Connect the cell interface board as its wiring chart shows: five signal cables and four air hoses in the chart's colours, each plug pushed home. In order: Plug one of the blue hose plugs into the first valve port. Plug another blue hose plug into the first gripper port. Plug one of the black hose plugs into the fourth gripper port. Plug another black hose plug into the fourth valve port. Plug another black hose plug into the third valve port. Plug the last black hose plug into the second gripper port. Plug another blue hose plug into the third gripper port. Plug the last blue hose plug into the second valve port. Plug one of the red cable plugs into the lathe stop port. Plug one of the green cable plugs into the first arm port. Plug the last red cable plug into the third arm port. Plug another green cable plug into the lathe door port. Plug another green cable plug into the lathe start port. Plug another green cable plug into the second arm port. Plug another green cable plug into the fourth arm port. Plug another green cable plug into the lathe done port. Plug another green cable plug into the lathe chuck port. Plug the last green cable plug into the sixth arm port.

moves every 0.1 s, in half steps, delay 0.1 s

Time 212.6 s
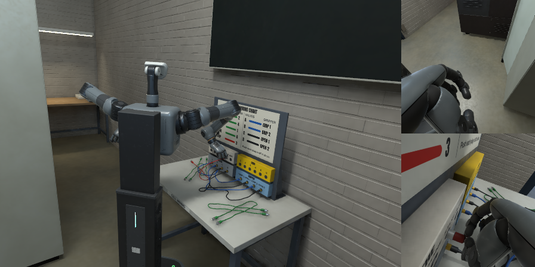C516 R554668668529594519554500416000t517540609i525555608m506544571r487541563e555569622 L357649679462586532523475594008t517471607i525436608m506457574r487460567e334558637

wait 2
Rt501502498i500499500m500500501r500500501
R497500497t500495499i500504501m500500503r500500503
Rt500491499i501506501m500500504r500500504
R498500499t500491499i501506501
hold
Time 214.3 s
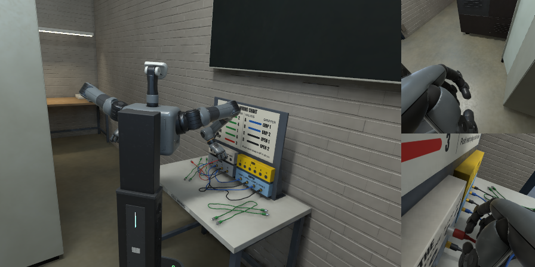C516 R553670668529594518554500416005t517531608i525562609m506544575r487541567e555570623 L357649679462587532523475594008t517471607i525436608m506457574r487460567e334558637

hold
Rt500506500i500495500
hold
Ri500495500
Rt500503500i500500499
Rt500502500
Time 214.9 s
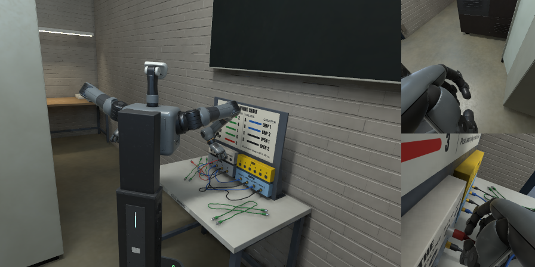C516 R553670668529594518554500416000t518536608i525558610m506544575r487541567e555570623 L357649679462586532523475594008t517471607i525436608m506457574r487460567e334558637

Rt500503500
Rt500504500
Rt500504500
Rt500504500
Rt500505499
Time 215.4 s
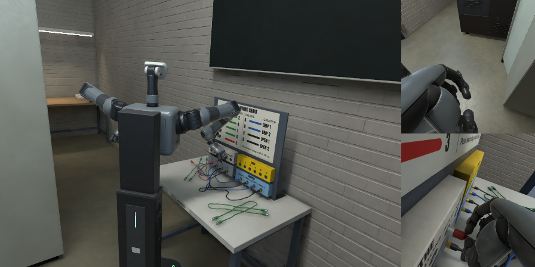C516 R553669668529594518554500416000t517540608i525560609m506544575r487541567e555570623 L357649679462587532523475594008t517471607i525436608m506457574r487460567e334558637

Rt500505499
Rt500505499i500499499
Rt501504497i500495498m500500499r500500499
Rt502511493i499488494m500500497r500500497
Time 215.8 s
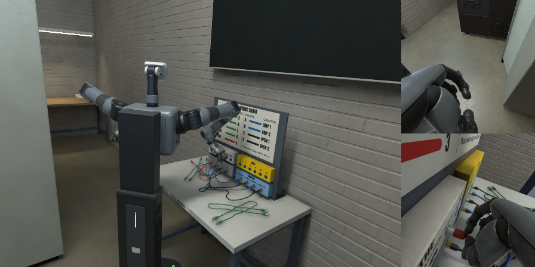C516 R553669668529594518554500416000t517543609i525561610m506544575r487541567e555570623 L357649679462587532523475594008t517471607i525436608m506457574r487460567e334558637

Rt504517488i499482489
Rt504518488i499481488m500500497r500500497
Rm500500497r500500497
R497498501500500500500m500500497r500500497
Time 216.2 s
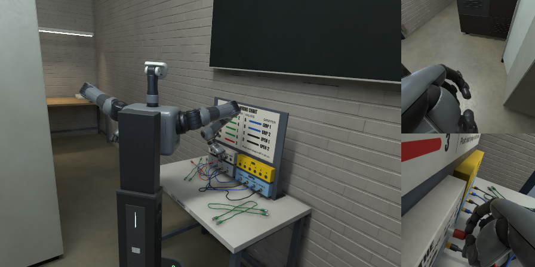C516 R553670667529594518554500416000t518545607i525559609m506544571r487541563e555570623 L357649679462586532523475594008t517471607i525436608m506457574r487460567e334558637

Ri498481488m500500497r500500497
Rm500500497r500500497
Rm500500497
Rt503517488m500500497r500501497
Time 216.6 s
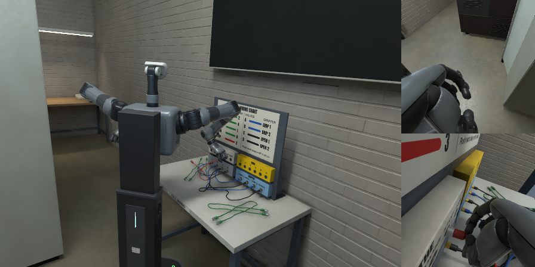C516 R553670667529594518553500415000t518545607i525559609m506544567r487541559e555571623 L357649679462586532523475594008t517471607i525436608m506457574r487460567e334558637

Rm500500497
Rm500501498
R496500499r500501499
Rm500501499
R494498498
R493498497
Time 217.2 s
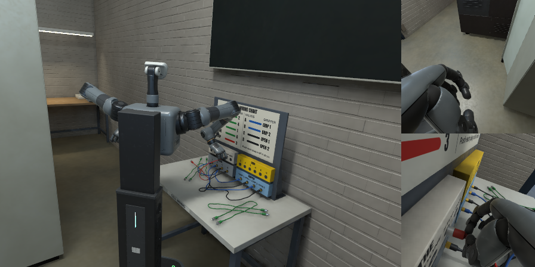C516 R553670667529594518553500415000t518545607i525559609m506545564r486542556e555571623 L357649679461586532523475594008t517471607i525436608m506457574r487460567e334558637

hold
hold
Rt503518488
hold
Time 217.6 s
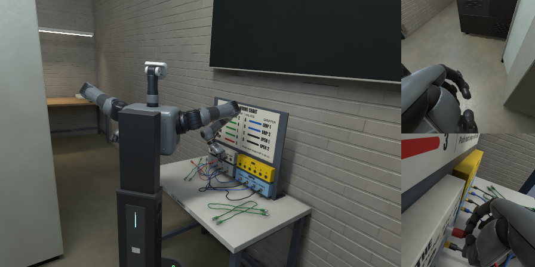C516 R552670667529594518554500416000t518545607i525558609m506545563r486542556e555571623 L357649679461586532523475594008t517471607i525436608m506457574r487460567e334558637

hold
Rt503515490i499483489m500499501r500500501
Rt501503495i499491494m500499505r500499504
Rt500489500i500501499m500498508r500499505
Rt499485501i500505500m500500506r500497507
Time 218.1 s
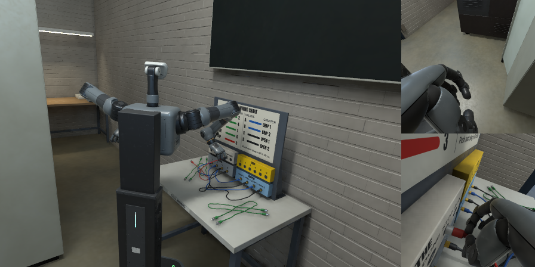C516 R552670667529594518554500416000t518544607i525559609m506544565r487542558e555571623 L357649679461586532523475594008t517471607i525436608m506457574r487460567e333558637

Rt499486501i501506500m500500506r500499507
Rm500500505
Rt500498500
hold
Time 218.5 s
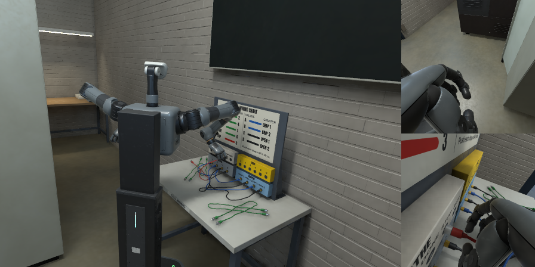C516 R552669667529594518554500416009t517528607i525564609m506544574r487540566e554570623 L357649679462587532523475594008t517471607i525436608m506457574r487460567e333558637

hold
hold
R500498500
R500496500
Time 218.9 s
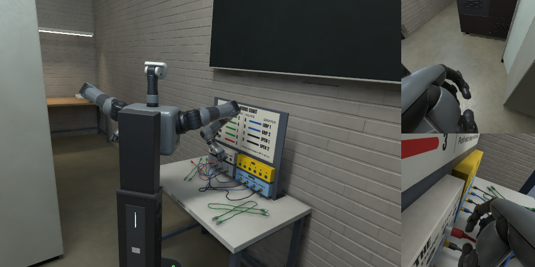C516 R552670667529594518554500416008t517529608i526564609m506543575r487541567e554570623 L357649679462586532523475594008t517471607i525436608m506457574r487460567e333558637

R497484497
R489466489
R477450481e503466486
R464442471
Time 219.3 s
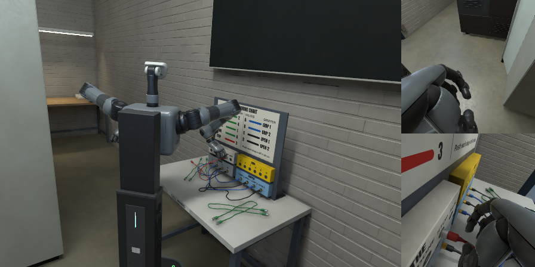C516 R550664666529594518554500416008t517529608i526564609m506543575r487541567e555568621 L357649679462586532523475594008t517471607i525436608m506457574r487460567e334558637

R452440462
R446440458
R456454464i500499500
R479478481
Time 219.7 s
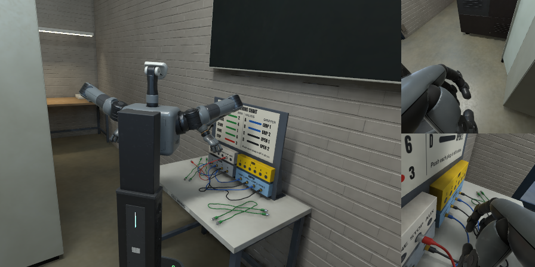C516 R540652658529594519554500416008t517529608i526564609m506543575r487541567e556560617 L357649679462587532523475594008t517471607i525436608m506457574r487460567e334558637

R495496496
hold
hold
hold
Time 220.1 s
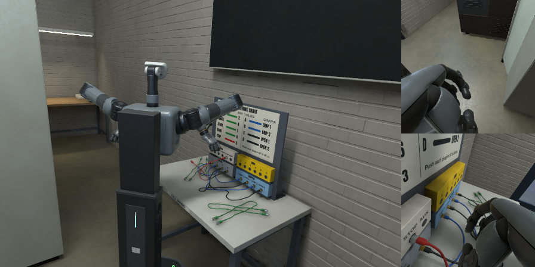C516 R538650657529594519554500416008t517529608i525563609m506543575r487541567e556559616 L357649679462586532523475594008t517471607i525436608m506457574r487460567e333558637

B501500501
B509500510
B524501527
R499502508 B538502544
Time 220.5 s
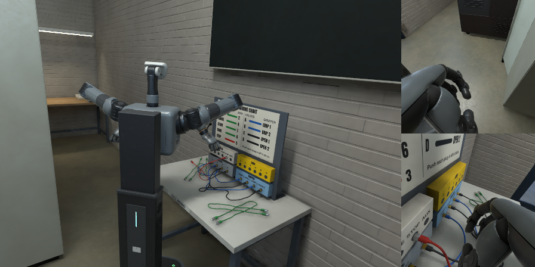C516 R537650660528594520555501417008t517529608i525563609m506543575r487541567e556559619 L356649679461586532521475594008t517471607i525436608m506457574r487460567e333558638

L497508514 B545502550
L494508510 B543502545
B532501534
B516500517
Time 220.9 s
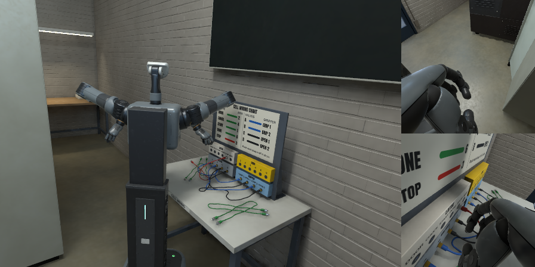C516 R525651694526594522567499425008t517529608i525563609m506543575r487541567e550559652 L342650687457587525507476597008t517471607i525436608m506457574r487460567e327558639

R506494479 L506490483
L508490479
R504496484
hold
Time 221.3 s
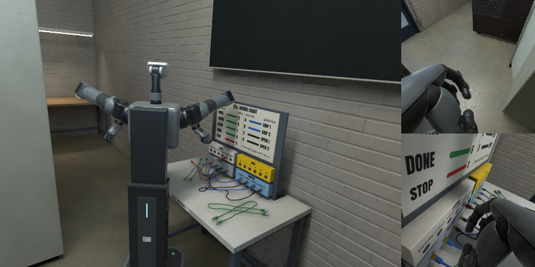C516 R524650694525594523568500426008t517529608i525563609m506543575r487541567e549559658 L342649685456586525506475597008t517471607i525436608m506457574r487460567e325558639

L496508516
hold
hold
hold
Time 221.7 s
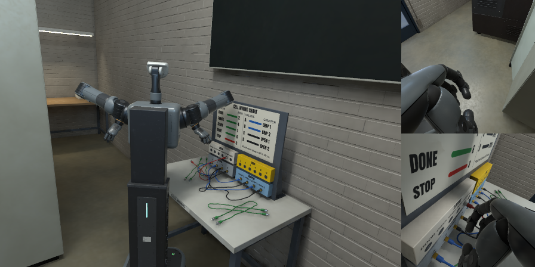C516 R524651696525594523568500426008t517529608i525563609m506543575r487541567e549559659 L341650687457587525506476597008t517471607i525436608m506457574r487460567e325558640

B500500499
B500500491
B500500475
L502502507 B500500458
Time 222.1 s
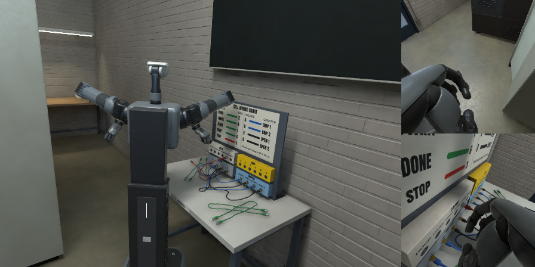C516 R525650694526594523566500425008t517529608i525563609m506543575r487541567e549559658 L343649687457586526508475596008t517471607i525436608m506457574r487460567e326558641

R504502500 B500500448
B500500450
R504500495 B500500463
B500500484
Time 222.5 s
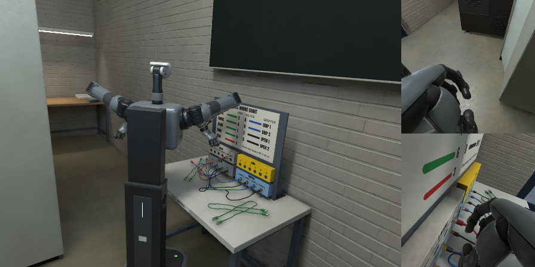C516 R540651681528594519555500416008t517529608i525563609m506543575r487541567e557559643 L359649701461586532522475594008t517471607i525436608m506457574r487460567e334558657

R492498503 L491504501
L491504501
hold
hold
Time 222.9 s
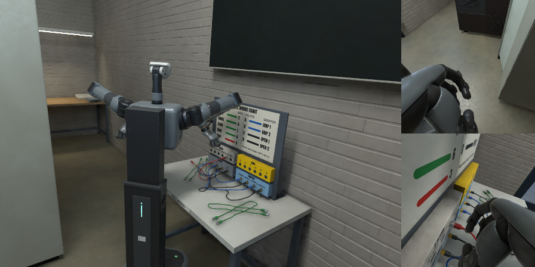C516 R540650680529594518554500416008t517529608i525563609m506543575r487541567e559559639 L359650702462587532523475594008t517471607i525436608m506457574r487460567e336558660

hold
R503500499
hold
hold
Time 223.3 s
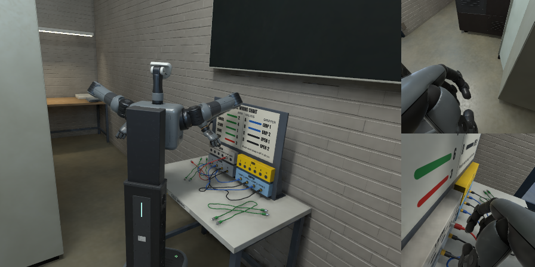C516 R541650680529594519554500416008t517529608i525563609m506543575r487541567e559559640 L360649702461586532523475594008t517471607i525436608m506457574r487460567e336558660

R471500504500492500500t500497500i500504500
R443502510499484502500
R415504514499476502500t500497500
R397504518501470503500
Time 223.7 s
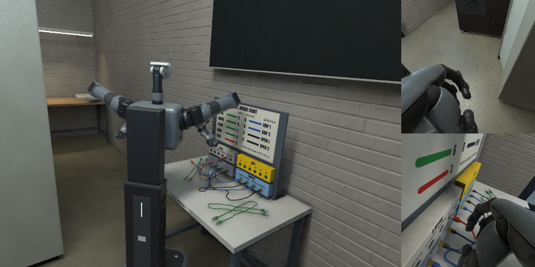C516 R533651681527594520560500420012t517527607i526567609m506543575r487541567e556560643 L360649702461586532523475594008t517471607i525436608m506457574r487460567e336558660

R391506527501468503500
R398510538501466503500
R418522556499464502500
R443532577499462504500e440512544
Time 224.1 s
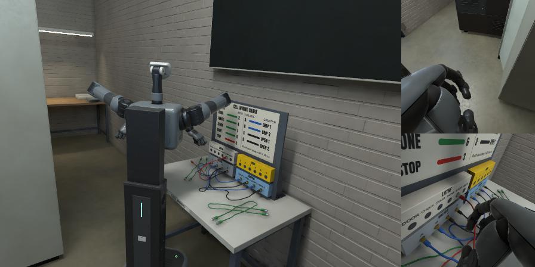C516 R510653689520594526579501438013t517526607i526567609m506543575r487541567e544562657 L359649702462587532523475594008t517471607i525436608m506457574r487460567e336558660

R472538594500464504500e456516530
R499540603501468503500e473522520
R519540602501472503500e484524513
R530540601501474503500
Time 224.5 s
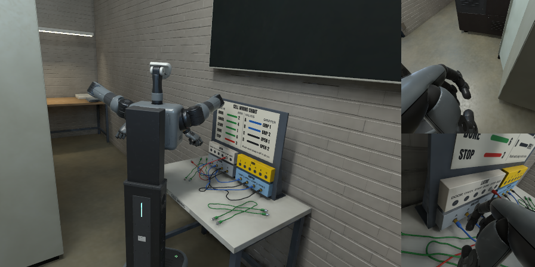C516 R505661710511595529591502460013t517525607i526567609m506543575r487541567e534567664 L359649702462587532523475594008t517471607i525436608m506457574r487460567e336558660

R536542602501476503500
R537544600501478503500
R533548592501478503500
R529556580504480501500 L498500499
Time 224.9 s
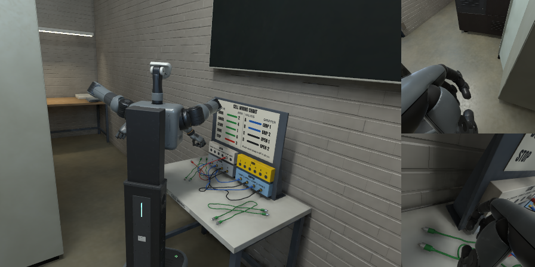C516 R511670731504595530597503476013t517525607i526567609m506543575r487541567e530574667 L360649702462586532523475594008t517471607i525436608m506457574r487460567e336558660

R521570551504488501500
R512578524502494501500
R507570509
R508554501 L502500501
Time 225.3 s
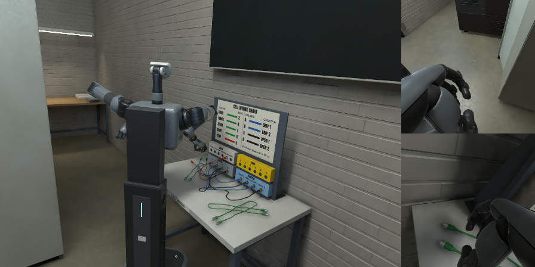C516 R514686741501595530599504484013t517525607i526567609m506543575r487541567e524587669 L359649702462587532523475594008t517471607i525436608m506457574r487460567e336558660

R507530498
hold
hold
R501500498
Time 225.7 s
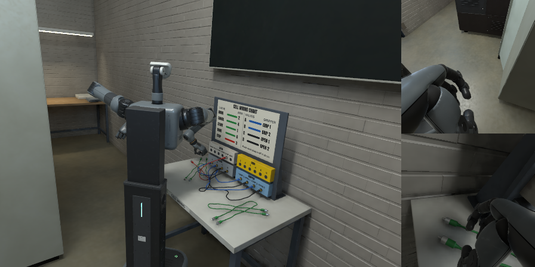C516 R515691741501595531599504484013t517525607i526567609m506543575r487541567e522592669 L360649702461587532523475594008t517471607i525436608m506457574r487460567e336558660

R501504503
R504522517498502493500
R507542531499502487500
R504546527498502489500
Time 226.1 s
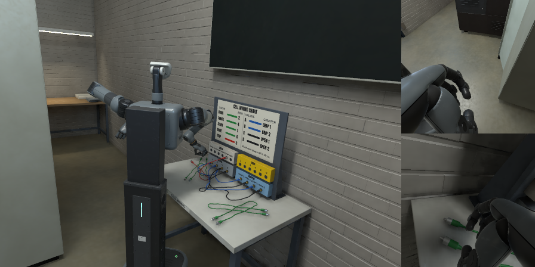C516 R516694743505595530599500483013t517525607i526567609m506543575r487541567e519595670 L360649702461586532523475594008t517471607i525436608m506457574r487460567e336558660

R502542516499502491500
R502536505
R502530501
R503518499
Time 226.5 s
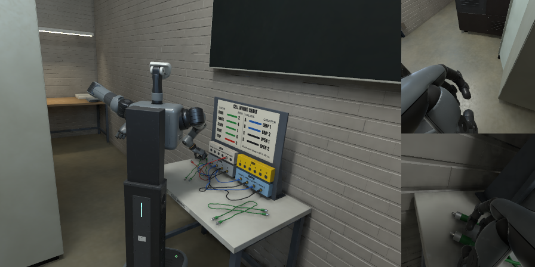C516 R516703746510595529598495482013t517525607i526567609m506543575r487541567e506608668 L359650702462587532523475594008t517471607i525436608m506457574r487460567e336558660

hold
hold
hold
hold
hold
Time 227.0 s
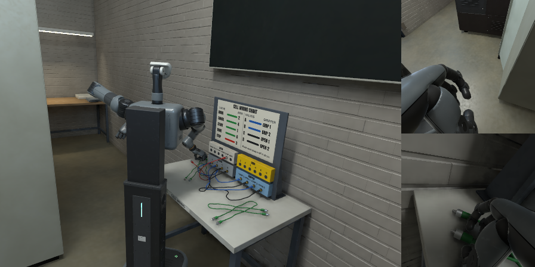C516 R517705746510595529598495482013t517525607i526567609m506543575r487541567e504610667 L359650702462587532523475594008t517471607i525436608m506457574r487460567e336558660

R499496502501500503500t500505500i499495500
R497494503500500504500
R497496501500500504500i499495500
R498500499500500504500i499495500
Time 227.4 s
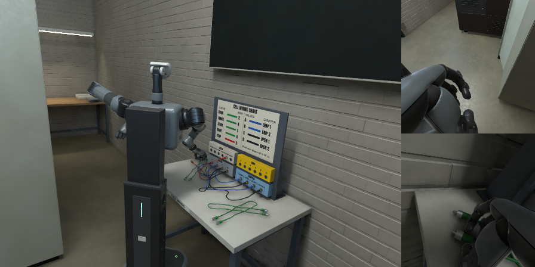C516 R516704747508595530598497482007t517529608i525563609m506543575r487541567e505609667 L359649702461587532523475594008t517471607i525436608m506457574r487460567e336558660

R501500498500500504500t500501500i500495500
R501500498500500504500t500502500i500495500
R500502500502500505500t500502500i500495500
R500502500502500505500t500504500i500495500
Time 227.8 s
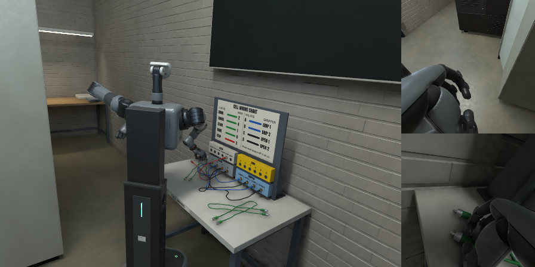C516 R516704747505595530598500482002t517531608i525557609m506543575r487541567e508608668 L359649702461587532523475594008t517471607i525436608m506457574r487460567e336558660

R500500500500500504500t501502498i500497498m500500499
R500502500500500504500t502510495i500491494m500500497r500500498
R499502502t503517491i499485489r500500497 L498500499
R500500500499500502500t503519490i499483488m500500497r500500497
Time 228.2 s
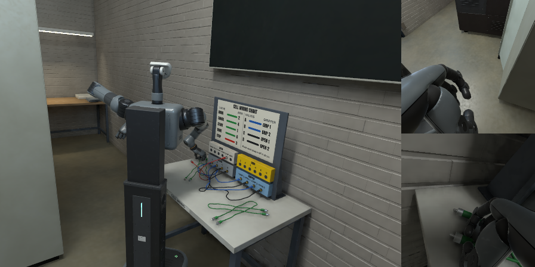C516 R516704747502595531598504482001t517532607i525555609m506544573r487541566e510607668 L359649702461587532523475594008t517471607i525436608m506457574r487460567e336558660

Rt504521489i499482487m500500497r500500497
Rt503517492i499485490m500500497r500500497 L502500501
Rt503512495i499489494m500500497r500500497
Rt502510496i499491495m500500497r500500497
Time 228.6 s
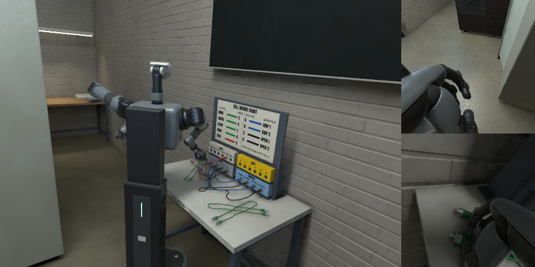C516 R516704747502595531598504482001t516532608i525555609m506544570r487541562e510607668 L359650702462587532523475594008t517471607i525436608m506457574r487460567e336558660

Rm500500497
Rm500500497r500501497
hold
Rm500501498r500501498
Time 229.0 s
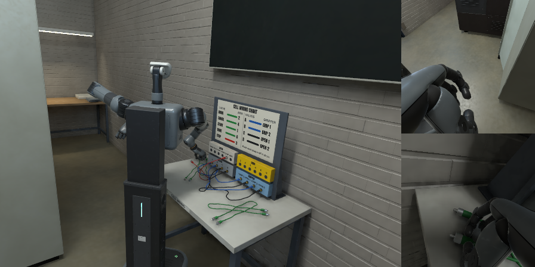C516 R516704747502595531598504482001t516532608i525555609m506544566r487541558e510607668 L359650702462587532523475594008t517471607i525436608m506457574r487460567e336558660

R502502501
hold
Rt503511495i499490494m500501499r500501499
Rt503513494i499488493
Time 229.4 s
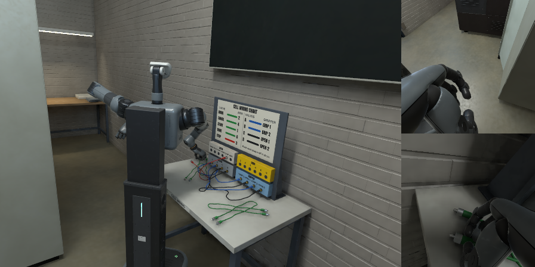C516 R516704747502595531598504482001t516532608i525555609m506545564r487542557e510607668 L359650702462587532523475594008t517471607i525436608m506457574r487460567e336558660

Rt503515493i499486491m500500499
Rt504517491i499485489
R500494500t504520489i498482487
R500478500
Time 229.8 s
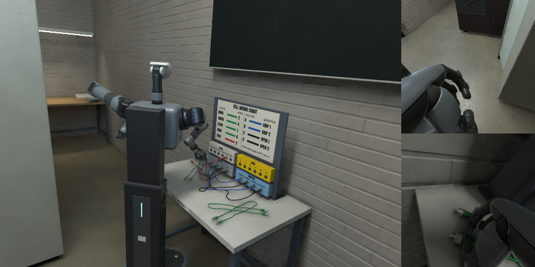C516 R516704747502595531598504482001t516532608i525555609m506545563r486543556e510607668 L359650702462587532523475594008t517471607i525436608m506457574r487460567e336558660

R491464495500494500500t504519490i499483488
R470456482500482500500t504515493i499486491 L501498498
R450460468500468500500i499485490
R437470457500460500500t505517491i499484488
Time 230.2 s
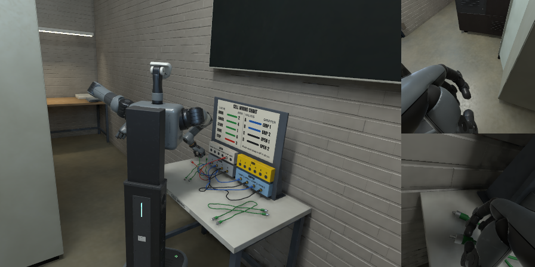C516 R512697744499595531600504492000t516534607i525554609m506545563r486543556e516599669 L360649702461587532523475594008t517471607i525436608m506457574r487460567e336558660

R429480451500456500500t506519490i499482487
R427482450498454499500t506520489i499481486
R429484449498454499500
R432486448500454500500
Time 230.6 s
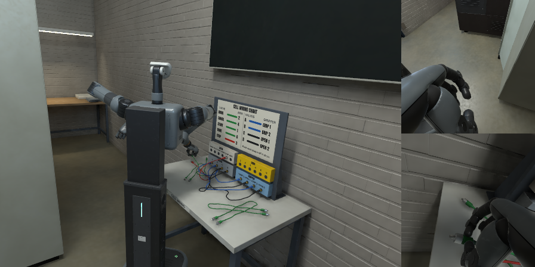C516 R496692734489595529597503525000t516534608i525554610m506545563r486543556e522587670 L359649702461587532523475594008t517471607i525436608m506457574r487460567e336558660

R434490444499454502500
R438496440499454502500
R442502435500454500500
R447508432500454500500
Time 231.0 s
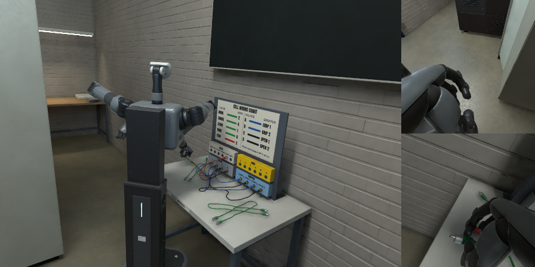C516 R481691721479595523582504557000t516534608i525555610m506545563r486543556e522579670 L359649702461587532523475594008t517471607i525436608m506457574r487460567e336558660

R450514429500454500500
R453518428500454500500
R454518429500456500500
R453518428499456502500e481504505
